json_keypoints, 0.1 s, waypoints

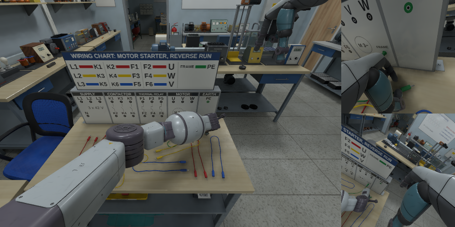R 654 -314 1391, 0 0 -100, 100 0 0, 83, tips 21 -14 152, 22 125 154, 8 54 93. L 860 -211 826, 18 -25 -95, -82 -57 0, 13, tips 24 -35 134, 26 -81 135, 9 -55 92. Base. Head 0 38. Camera 162 -1 1520, 79 0 -62, 0 -100 0
{"right": {"points": [653.5, -314.5, 1511.4, 602.4, -314.2, 1391.2, 705.5, -314.3, 1391.6], "thumb": [21.4, -13.8, 151.9], "index": [22.0, 125.4, 154.1], "middle": [8.3, 53.9, 93.1]}, "left": {"points": [839.2, -180.4, 940.1, 847.0, -220.1, 826.0, 873.6, -201.5, 825.9], "thumb": [24.3, -35.1, 133.5], "index": [26.0, -81.3, 135.1], "middle": [8.7, -54.7, 92.3]}, "base": [0.0, 0.0, 0.000], "head": [-0.001, 0.663]}

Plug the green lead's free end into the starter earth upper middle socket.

{"right": {"points": [653.6, -314.0, 1509.7, 601.9, -314.0, 1389.6, 705.7, -314.0, 1389.8], "thumb": [21.2, -13.5, 151.9], "index": [21.9, 129.5, 152.5], "middle": [8.3, 53.9, 92.9]}, "left": {"points": [838.7, -180.6, 934.7, 846.7, -221.5, 820.9, 874.3, -202.1, 820.9], "thumb": [24.2, -35.3, 133.7], "index": [26.0, -81.4, 135.0], "middle": [8.7, -54.3, 91.7]}, "base": [0.2, -0.7, 0.000], "head": [-0.004, 0.664]}
